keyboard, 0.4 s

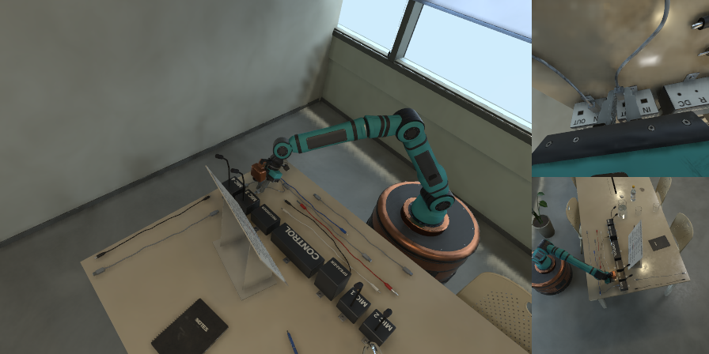R 51 1139 1059, -38 86 -33, 65 0 -76, 15. Base. Camera 1929, 5 71 71, 100 -7 0

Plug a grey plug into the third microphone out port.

> r1 s1 x15
